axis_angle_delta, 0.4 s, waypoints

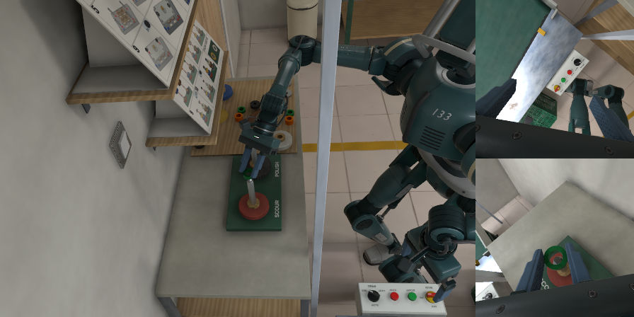R 617 -88 1017, 57 40 -72, 57 -82 0, 33. L 349 361 1012, 0 0 -100, 0 -100 0, 110. Base. Camera 781 654 1906, -13 -66 -74, -94 31 -12

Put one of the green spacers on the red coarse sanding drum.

right position: -0.1 0.0 -7.5; gripper: 0.0
base: 0.0 0.0 0.0
